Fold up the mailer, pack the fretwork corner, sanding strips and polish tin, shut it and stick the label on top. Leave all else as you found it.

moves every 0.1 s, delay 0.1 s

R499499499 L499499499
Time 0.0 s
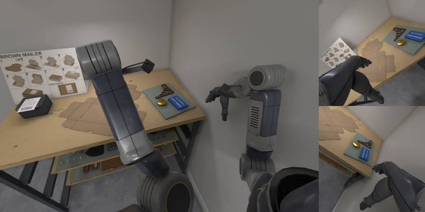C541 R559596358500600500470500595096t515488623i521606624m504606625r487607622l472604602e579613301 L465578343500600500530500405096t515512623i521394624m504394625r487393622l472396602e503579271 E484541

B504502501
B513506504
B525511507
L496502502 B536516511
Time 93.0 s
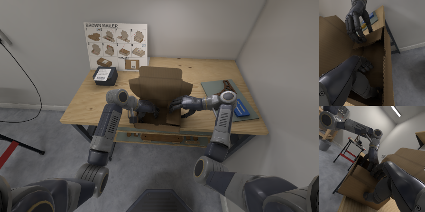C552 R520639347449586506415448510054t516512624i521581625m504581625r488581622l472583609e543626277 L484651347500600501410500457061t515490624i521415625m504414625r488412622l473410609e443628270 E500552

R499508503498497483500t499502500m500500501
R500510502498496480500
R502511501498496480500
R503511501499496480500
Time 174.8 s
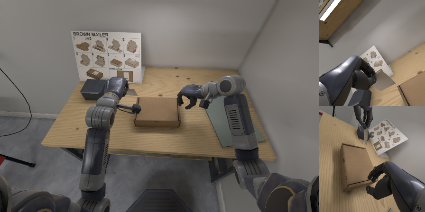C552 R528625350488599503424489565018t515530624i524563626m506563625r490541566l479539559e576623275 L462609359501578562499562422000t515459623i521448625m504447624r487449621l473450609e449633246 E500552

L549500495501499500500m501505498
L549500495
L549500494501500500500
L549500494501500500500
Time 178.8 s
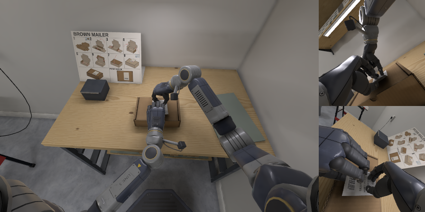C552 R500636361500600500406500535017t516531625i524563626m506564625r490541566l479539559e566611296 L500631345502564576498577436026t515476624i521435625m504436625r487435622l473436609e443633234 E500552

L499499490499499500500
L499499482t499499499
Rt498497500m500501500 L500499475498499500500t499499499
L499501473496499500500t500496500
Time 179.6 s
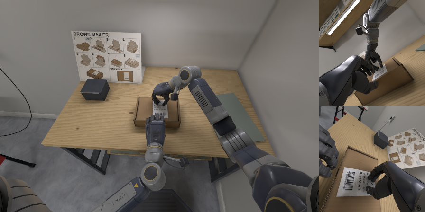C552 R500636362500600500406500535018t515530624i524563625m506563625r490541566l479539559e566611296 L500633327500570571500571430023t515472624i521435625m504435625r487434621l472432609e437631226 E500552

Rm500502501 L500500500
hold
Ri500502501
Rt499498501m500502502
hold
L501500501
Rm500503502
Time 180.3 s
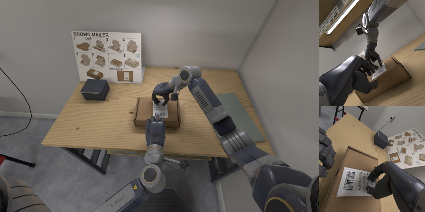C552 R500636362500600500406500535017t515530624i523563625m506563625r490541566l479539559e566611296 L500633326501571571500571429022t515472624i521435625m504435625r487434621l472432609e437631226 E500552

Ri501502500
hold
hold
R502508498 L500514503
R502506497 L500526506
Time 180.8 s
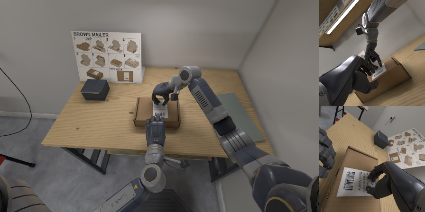C552 R500636361500600500406500535018t515530625i524564625m506563625r490541566l479539559e566611296 L500633327501571571500571429022t515472624i521435625m504435625r487434621l472432609e437631226 E500552

L499528506
R502506496m501504501 L500522505
R501506487i500499500e505506492 L500512502
R501506478t500497500e506510487 L500504500
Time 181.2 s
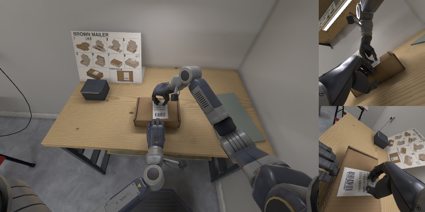C552 R500636360500600501406500535018t514531624i524565625m506564625r490541566l479539559e566612295 L500644329501571571500571429022t515472624i521435625m504435625r487434621l472432609e437631225 E500552

R500506473t502496501m500502502e505513484
R500505473i499499500
R499505473t503497501 L500499499
R499505473
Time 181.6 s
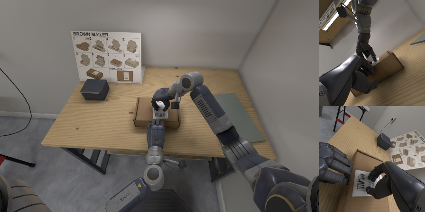C552 R500636351500600501406499535020t514528625i524563625m506564625r490541566l479539559e569616290 L500645329501571571500571429022t515472624i521435625m504435625r487434621l472432609e437631225 E500552

R500505473t501501499m501502501
R500505475
R500504483
Rm500502502
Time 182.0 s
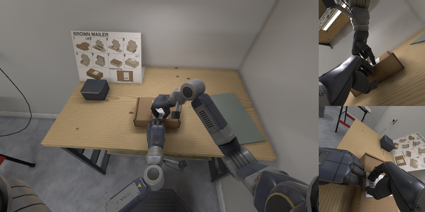C552 R500636341500600501406499535019t515529624i523563625m507563625r490541566l479539559e569621283 L500645329501571571500571429022t515472624i521435625m504435625r487434621l472432609e437631225 E500552

Rt500501500i501501500
hold
R500501498t500496500i500505500m500507501 L500497498t500504500i500495500m500495500r500495500l500496500
R500489498t500487500i500513500m500518501 L500482489t500513500i500487500m500486500r500489500l500488500
R503476498500501500500t500479500i500521500m501529500 L497469481t500520500i500480501m500484501r500483500l499480500
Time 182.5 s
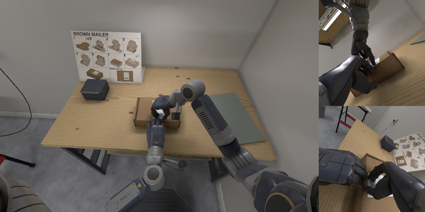C552 R500636340500600500406500535020t515529624i524565625m506564625r490541566l479539559e569621282 L500644329501571571500571429024t515473625i521434625m504434625r487433621l472431609e437631225 E500552

R515473500501506502500t500475500i500525500m500526499 L485472489496501500500t500525500i500476500m500481501r500477500l499477497
R529479500501511505500t500474500i500525500m500522499 L474480503493503500500t500524499i500478500m500475500r500478501l500479494
R536483501501514506500t500479499i500518499m500516499 L469484511492504500500t500520498i500481498m500477499r500478500l501485494
R537483501501514506500t500487498 L468485511492504500500m500485499
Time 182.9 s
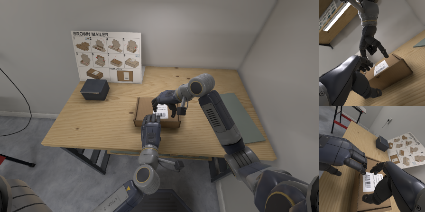C552 R507626340496600501410496543081t515500625i524595626m507597626r490541566l479539559e572621282 L494633325502575566499567425078t515500625i521405626m504409626r487407622l471404606e435629220 E500552

R536483501501514505500i500505499m500504500 L468485511492503499500l500497498
R535483501501514505500 L468485511492503499500
R535483501501514505500 L468484511492504499500
R536483501502514505500e509501489 L468485511492504499500
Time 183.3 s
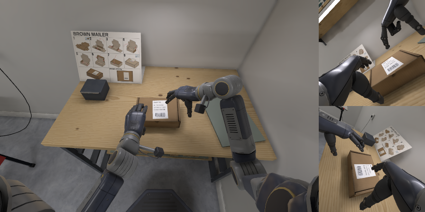C552 R522619342488599505422488561096t515488623i524606624m507607625r490541566l479539559e574623275 L480627330506582556495557418096t515512623i521395624m504394625r487393622l473398604e437628217 E500552

R536484501502513506500 L469485511492504500500
R533485501501512505500 L469485511492504500500
R520490500500508503500 L469485511492504499500
L469485511492504499500
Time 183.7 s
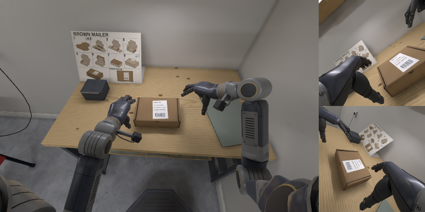C552 R537612343481598510437480575096t515488623i524606624m507606625r490541566l479539559e577624271 L466621334510589545491546412096t515512623i521395624m504394625r487393622l473399604e443632226 E500552

L469485511492504499500
L471486510492504499500
L482491505495502500500
hold
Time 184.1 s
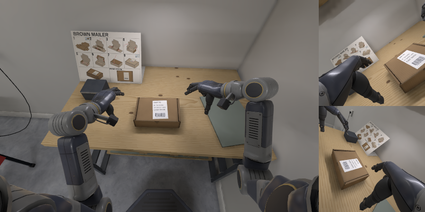C552 R539611343480597510439480577096t515488623i524606624m507606625r490541566l479539559e578624270 L453615339514593534486536408096t515512623i521395624m504394625r487393622l473399604e452633247 E500552

hold
hold
hold
R500500500
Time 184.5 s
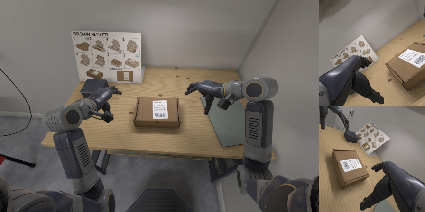C552 R539611343480598510439480577096t515488623i524606624m507606625r490541566l479539559e578624271 L451614339514594532486534407096t515512623i521395624m504394625r487393622l473399604e452633250 E500552

hold
R499500500
hold
hold
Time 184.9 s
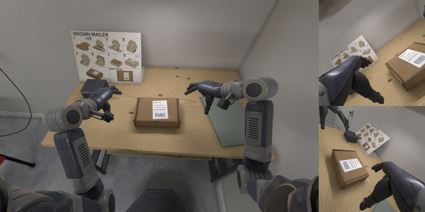C552 R539611343480598510439480577096t515488623i524606624m507606625r490541566l479539559e578624271 L451614339514594532486534407096t515512623i521395624m504394625r487393622l473399604e452633250 E500552

R500499499
hold
hold
hold
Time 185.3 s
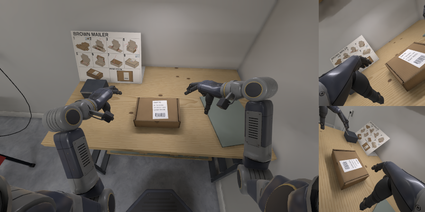C552 R539611344480598510439480577096t515488623i524606624m507606625r490541566l479539559e578624271 L451614339514594532486534407096t515512623i521395624m504394625r487393622l473399604e452633250 E500552

hold
hold
hold
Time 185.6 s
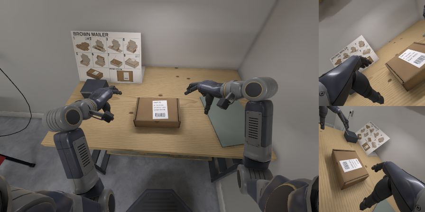C552 R539611344480598510439480577096t515488623i524606624m507606625r490541566l479539559e578624271 L451614339514594532486534407096t515512623i521395624m504394625r487393622l473399604e452633250 E500552

hold
hold
hold
hold
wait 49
done
